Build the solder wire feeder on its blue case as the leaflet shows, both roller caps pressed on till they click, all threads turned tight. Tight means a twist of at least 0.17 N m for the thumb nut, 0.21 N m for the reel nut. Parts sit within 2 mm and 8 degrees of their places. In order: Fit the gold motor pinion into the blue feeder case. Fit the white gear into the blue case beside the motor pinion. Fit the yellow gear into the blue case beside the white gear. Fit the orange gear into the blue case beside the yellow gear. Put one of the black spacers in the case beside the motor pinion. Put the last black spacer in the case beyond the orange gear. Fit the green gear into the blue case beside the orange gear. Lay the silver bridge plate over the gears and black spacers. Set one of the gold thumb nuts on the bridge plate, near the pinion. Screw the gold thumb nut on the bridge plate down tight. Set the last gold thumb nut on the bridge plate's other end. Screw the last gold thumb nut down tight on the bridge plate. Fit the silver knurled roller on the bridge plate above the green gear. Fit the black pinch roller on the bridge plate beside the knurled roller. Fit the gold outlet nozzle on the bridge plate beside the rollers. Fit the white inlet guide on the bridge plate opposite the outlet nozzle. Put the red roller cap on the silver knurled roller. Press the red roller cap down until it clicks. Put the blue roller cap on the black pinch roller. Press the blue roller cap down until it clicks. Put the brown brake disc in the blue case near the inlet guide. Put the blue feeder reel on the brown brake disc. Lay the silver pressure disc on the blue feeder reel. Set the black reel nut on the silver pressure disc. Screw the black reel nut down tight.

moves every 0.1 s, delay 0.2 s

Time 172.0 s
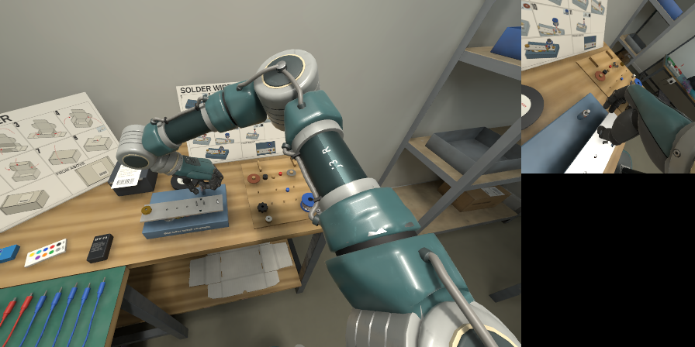C544 R461612351500600501589499546035t515521624i523572625m506572625r490540566l478539560e514533331 E469544

R549507520e547508504
R550509520e545507501
R550508519500499499500e542504498
R549508519
R549508520e543515495
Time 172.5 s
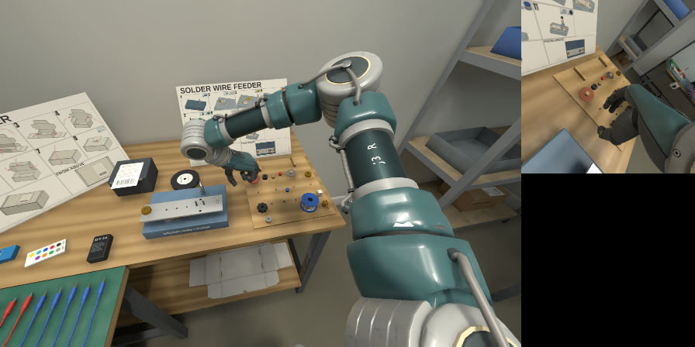C544 R488616362500600500588500547035t515521624i523572625m506572625r490540566l478539560e539535333 E469544

R550509520e543518493
R550509519500499500500e542517490
R549508519e540518488
R549508519
R548509519e533517486
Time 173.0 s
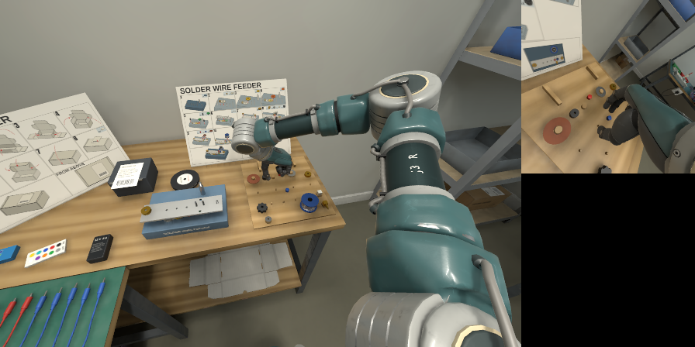C544 R514621373500600499587500549035t515521624i523572625m506572625r490540566l478539560e562541329 E469544

R544508517e527515487
R537506514501499499500
R528504510
R518502506
R511501503500500500500
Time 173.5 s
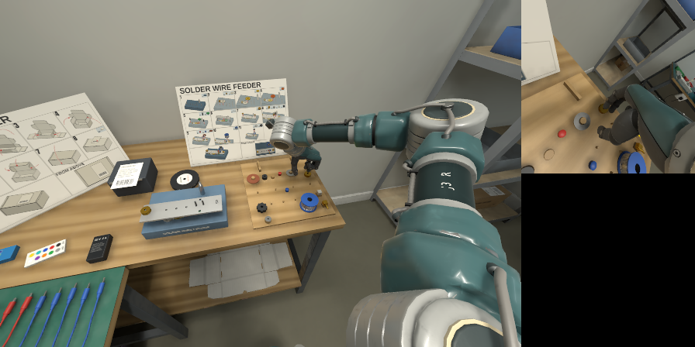C544 R538625383500600500587500550035t515521624i523572625m506572625r490540566l478539560e578548322 E469544

R505500501
hold
R499499499
hold
R499502499
R499509501
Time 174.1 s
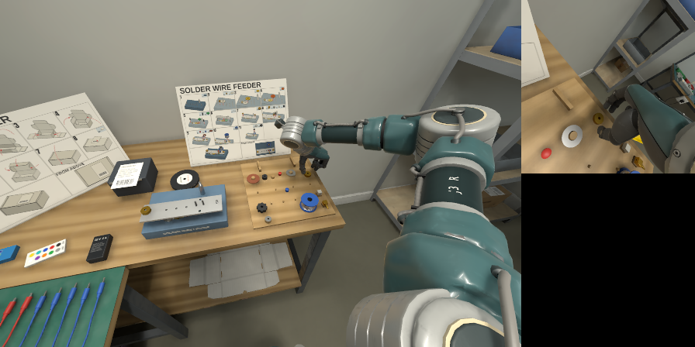C544 R544626385500600500587500550035t515521624i523572625m506572625r490540566l478539560e581549320 E469544

R498514502
R499513501
R500508499
R500503498
hold
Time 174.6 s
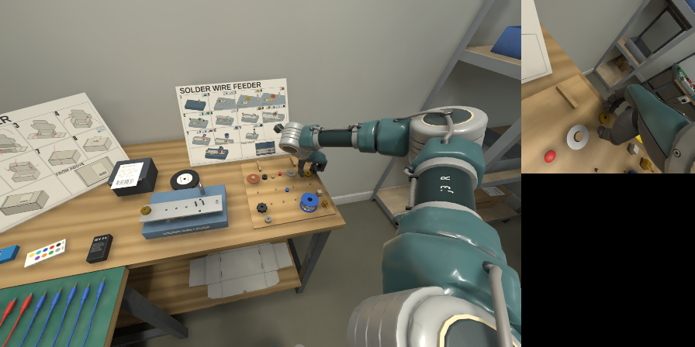C544 R544632386500600499587500550035t515521624i523572625m506572625r490540566l478539560e579551322 E469544

R499499499
hold
Rt500504500i500497500m501496500
Rt500505500
Ri500497500m500496500
Rt500504500i500497500m500495500
Rt500503500i501497500
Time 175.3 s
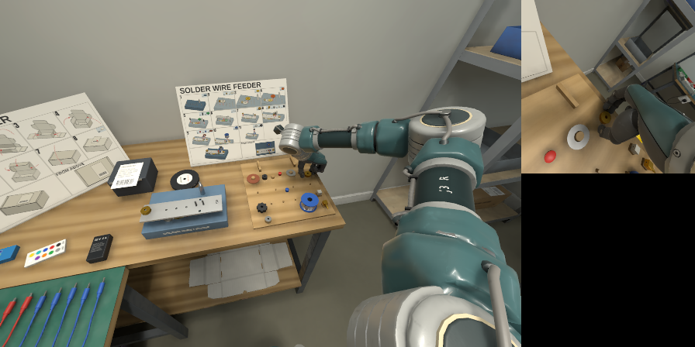C544 R544632386500600500587500550030t515525624i523570625m507569625r490540566l478539560e579551322 E469544

Rt500504500i501497500m500495500
Rt500504500i500497500m500495500
Rt500499500i500497500m499500500
Ri500496501m500501500
hold
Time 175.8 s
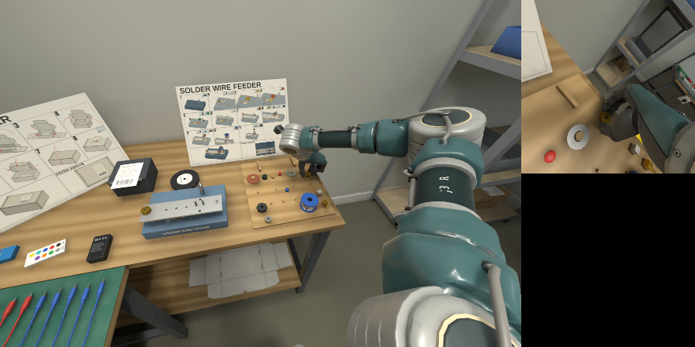C544 R544632386500600500587500550020t515529624i524565625m507563626r490540566l478539560e579551322 E469544

Ri500495500
Rt500502500i499498500m500499500
Rt501508498i499496498m500496498r500500499l501500499
Rt501509498i499496498r500500497l501500497
Rt501509498i499495498m500496498
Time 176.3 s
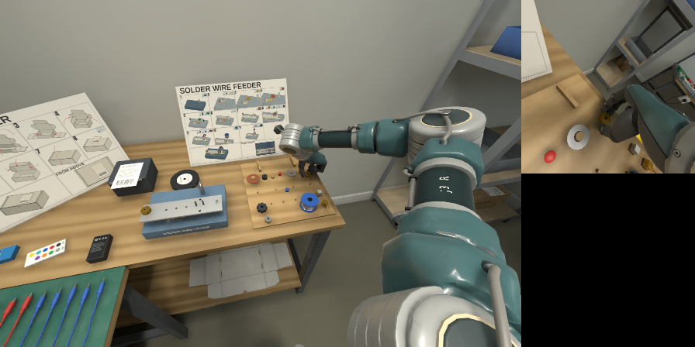C544 R544632386500600500587500550020t515527624i524561626m506564626r490540566l478539560e579551322 E469544

Rt501510498r500500497l501500497
R497498497501499500500t501512497i499494498m499495498r500500497l501501497
R492494494501495500500t501511497
R485489490500491500500r500500497l500500498
R477485486500487500500l500500498e502492498
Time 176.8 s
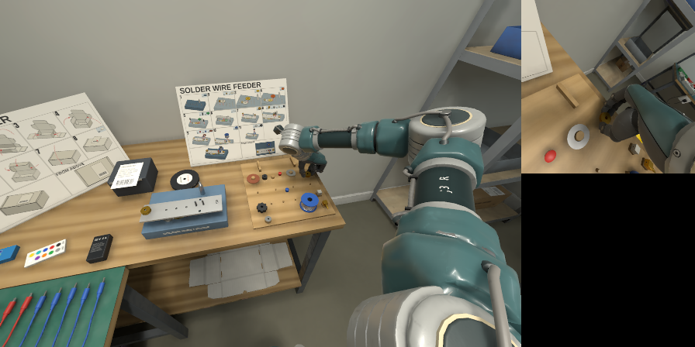C544 R543632386500600500586500550017t515529624i524561625m506562625r490540562l479539555e579551322 E469544

R472483483500484500500t501511497r500501497l500500498
R469483481500482500500
R469486480500481500500t501512497i499493498l500501499
R468489480500481500500m500494498r499501499l500501499
R467492480500481500500r499501499
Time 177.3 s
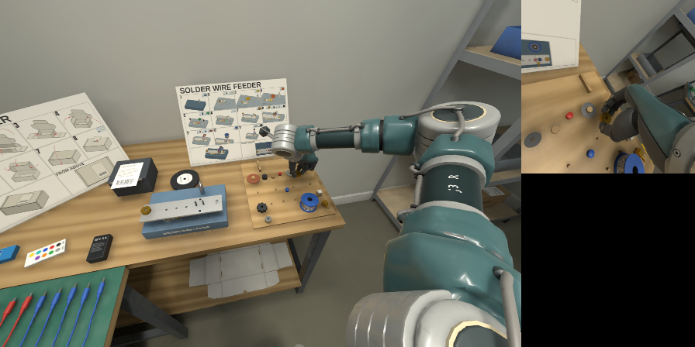C544 R531625379500600500571500570017t515530624i524561625m506562625r491541558l479540552e581548321 E469544

R467492480500481500500t501513496l500501499
R468492480499481500500r500501499e494493503
R468492480500481501500
R467492480500481501500t502514496
R468492480500481500500m500493497
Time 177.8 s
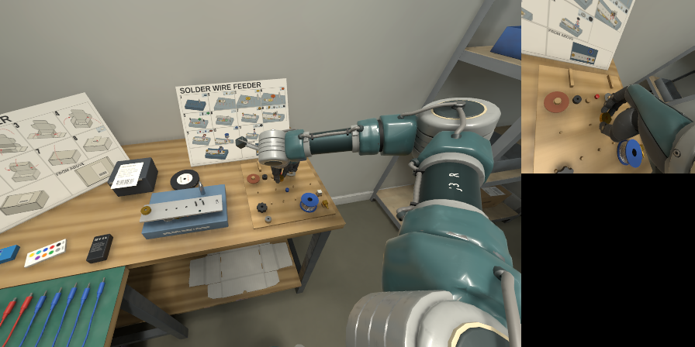C544 R514620369501600500542500591016t514530624i524560625m506562625r490542556l478541551e579546322 E469544

R468492480500481500500
R468492480500481500500i499493498
R467492480500481500500e489492505
R467492480500481500500
R468491480500481500500t502515496
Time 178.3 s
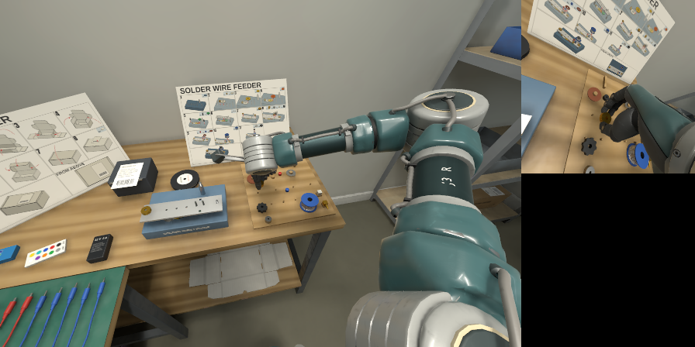C544 R496616359500600500508500600016t514530624i524560625m506562625r490543556l478542551e574544324 E469544

R468491480500481501500
R468492480500482500500
R469493481500482500500e484493506
R471493482499483500500e486493505
R476494485500486501500e489494503
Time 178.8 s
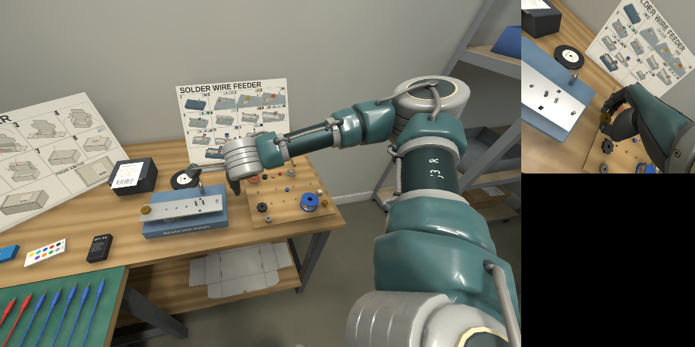C544 R479612349500600501473500596016t514530624i524560625m506562625r490543556l478542551e566540328 E469544

R482496488500489501500
R488498492500493500500
R493500496500496500500
Rt503515495i498492497m500492497
hold
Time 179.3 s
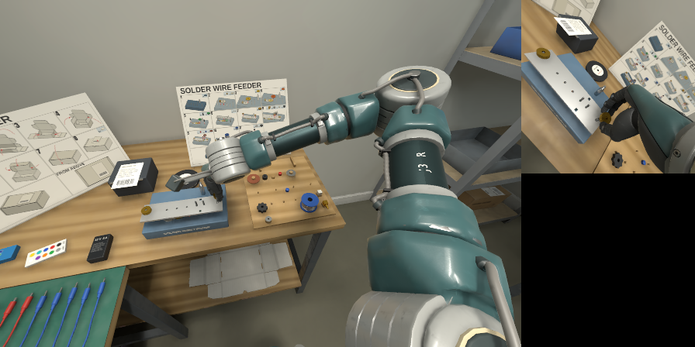C544 R468610342500600500451500587016t514530624i524560625m506562625r490543556l478542551e560538330 E469544

R500499498
hold
hold
hold
R500501499
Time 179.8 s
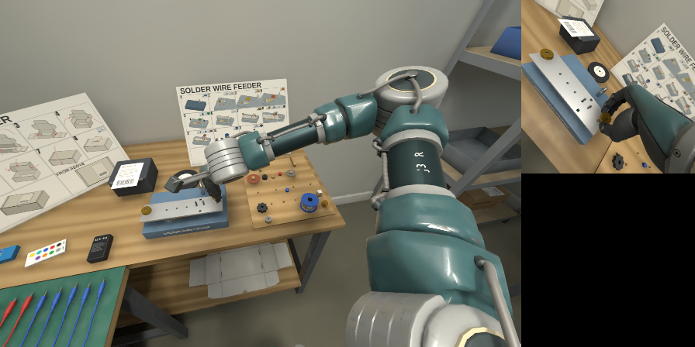C544 R467610342500600500450500586016t515530624i524560625m507562625r490543556l478542551e559538330 E469544

R500503498
R500505498
R499505498
R499504499
R500502499
R500502499
